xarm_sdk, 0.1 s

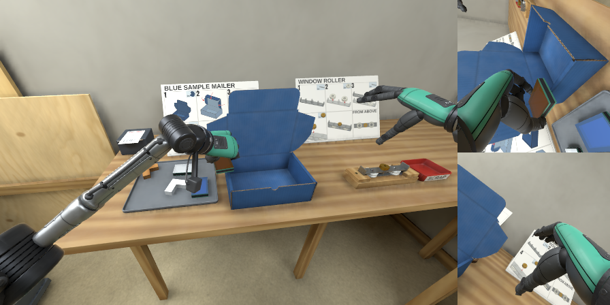R 623 -323 242, 64 31 -70, 63 31 71, 96, tips 15 -12 123, 21 106 124, 4 106 125, -13 107 122, -28 104 102. L 603 70 112, 63 18 -76, -29 96 -1, 31, tips 14 -14 124, 14 -75 125, 6 -45 62, -10 -43 55, -22 -42 51. Base. Head 5 24. Camera 160 8 423, 84 8 -54, 9 -100 -1
right.set_servo_cartesian([623.1, -323.2, 242.3, 134.4, 0.2, 116.2])
right.set_gripper_position(850)
right.move_thumb(15.0, -12.0, 123.1)
right.move_index(21.1, 105.6, 124.2)
right.move_middle(3.9, 106.3, 125.3)
right.move_ring(-12.5, 106.7, 121.6)
right.move_little(-28.1, 104.4, 102.2)
left.set_servo_cartesian([603.4, 70.0, 111.8, -179.3, 40.8, -162.6])
left.set_gripper_position(275)
left.move_thumb(14.5, -13.6, 124.4)
left.move_index(14.4, -74.5, 125.3)
left.move_middle(6.2, -44.7, 62.4)
left.move_ring(-10.0, -43.2, 55.5)
left.move_little(-22.0, -42.3, 50.7)
base.move(0.0, 0.0, 0.0)
head.move(5.0, 24.0)

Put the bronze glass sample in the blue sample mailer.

right.set_servo_cartesian([623.0, -323.2, 242.3, 134.4, 0.2, 116.2])
left.set_servo_cartesian([618.3, 20.0, 108.9, -179.0, 41.0, -164.8])
left.set_gripper_position(142)
left.move_thumb(16.5, -37.0, 120.2)
left.move_index(17.6, -51.9, 119.9)
left.move_middle(6.2, -44.7, 62.3)
left.move_ring(-10.3, -42.7, 55.6)
left.move_little(-21.6, -42.3, 50.6)
base.move(0.0, -0.1, 0.0)
head.move(4.9, 24.1)
